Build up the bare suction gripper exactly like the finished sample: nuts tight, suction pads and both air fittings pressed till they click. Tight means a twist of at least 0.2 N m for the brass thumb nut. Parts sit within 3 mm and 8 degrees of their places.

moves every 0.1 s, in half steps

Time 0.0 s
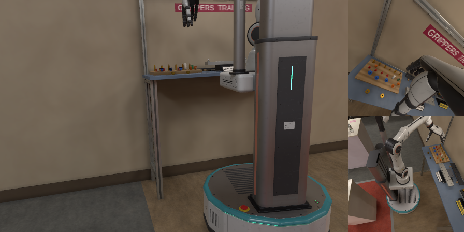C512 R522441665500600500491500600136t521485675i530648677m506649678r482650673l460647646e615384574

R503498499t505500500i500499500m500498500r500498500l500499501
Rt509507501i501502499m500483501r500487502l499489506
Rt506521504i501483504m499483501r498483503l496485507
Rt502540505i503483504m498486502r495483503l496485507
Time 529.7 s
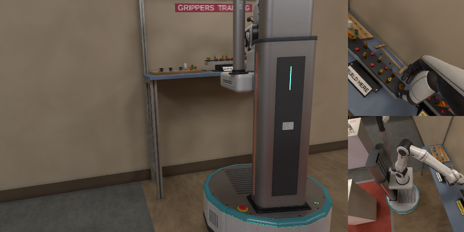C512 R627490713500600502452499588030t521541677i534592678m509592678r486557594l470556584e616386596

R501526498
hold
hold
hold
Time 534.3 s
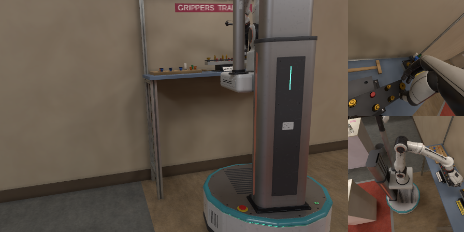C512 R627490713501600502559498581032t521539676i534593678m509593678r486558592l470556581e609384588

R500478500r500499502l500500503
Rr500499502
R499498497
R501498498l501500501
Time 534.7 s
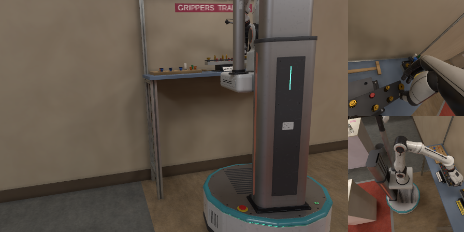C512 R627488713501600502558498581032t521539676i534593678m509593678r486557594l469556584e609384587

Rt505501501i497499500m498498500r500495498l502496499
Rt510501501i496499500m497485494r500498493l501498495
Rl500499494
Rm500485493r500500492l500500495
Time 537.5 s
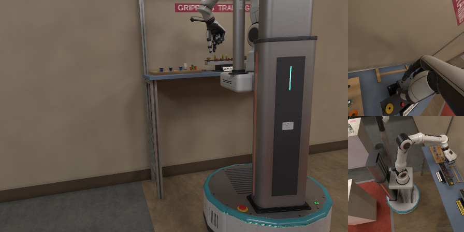C512 R566482709503600503558496581005t531540677i530592678m508540614r486554584l470553577e601385592

R396504495m500502495
R395506494m500502495
R400516492m500502496
R404526492501500503500m500502496
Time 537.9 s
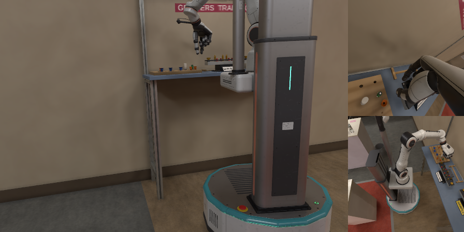C512 R543485707503600503558496581006t531540677i530592678m508543608r486554584l470553577e591388599

R421544494m500502496
R441562496m500502496
R468562496m500502496
R489548499m500503496
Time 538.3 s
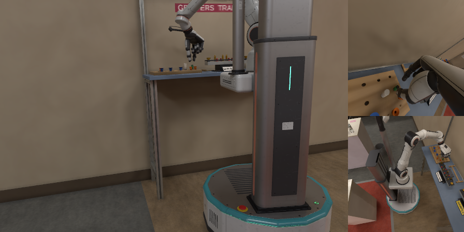C512 R532497706503600503559496581007t531540677i530592678m508546603r486554584l470553577e582393605

R501528498m500503496
Rm500503496
R504500497500500500500m500503496
Rm500503497
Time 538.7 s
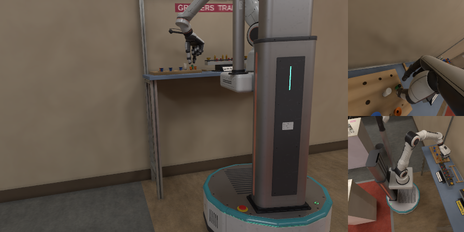C512 R532499706502600504559496581009t531540677i530592678m508550598r486554584l470553577e581393606

Rm500503497
R503508499m500503497
R503524499m500503497
R503534499m500503497
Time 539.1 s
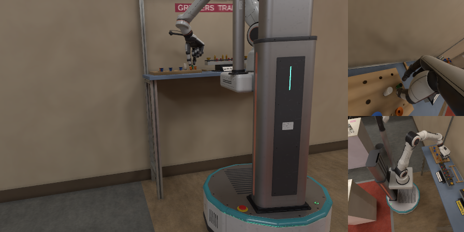C512 R532503706502600503558496581011t531540677i530592678m508554594r486554584l470553577e580394607

R503534499m500503497
R503522499
R501508498
Rm500501499
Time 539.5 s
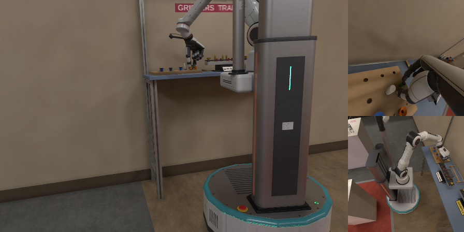C512 R532507706502600503558496581013t531540677i530592678m508556591r486554584l470553577e579395609

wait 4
R503496499
hold
hold
hold
Rt500512500i501492500
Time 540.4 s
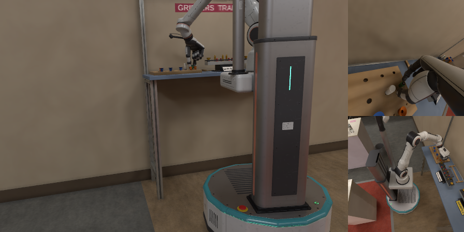C512 R532507706502600503558496581013t531540677i530592678m508557591r486554584l470553577e579395608

Ri500484495
Ri500484495
Rt500504500i499484494
Rt499509498i499485493
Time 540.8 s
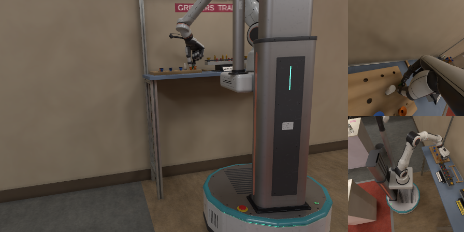C512 R532507706502600503558496581000t530547678i531580676m508557591r486554584l470553577e579395608

Rt499514496i499485493
Rt499520494i499486494
Rt500524493
Rt503527491
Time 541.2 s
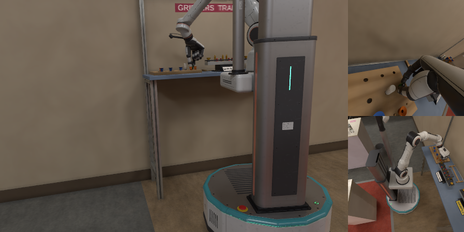C512 R532507706502600503558496581000t528548678i531579675m508557591r486554584l470553577e579395608

Rt504530490
hold
hold
R504478497
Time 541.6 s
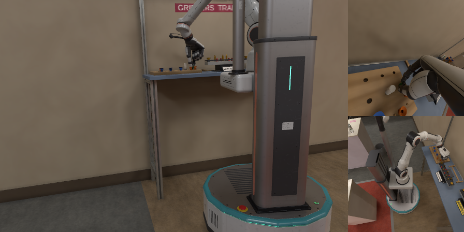C512 R532507706502600503558496581000t528552677i532583677m508557591r486554584l470553577e579395608

R509458500
R536444505500502500500
R565444510500504500500
R589450516500506500500
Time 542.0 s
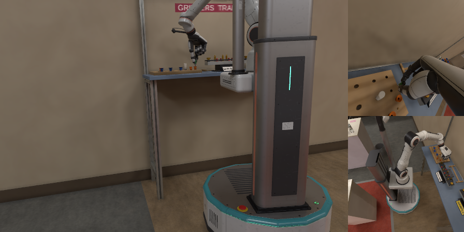C512 R539497708502600504560496580000t528553677i532583677m508557591r486554584l470553577e585392605

R600464517500508500500
R606472518500508500500
R606474518501508498500
R606476518501510498500
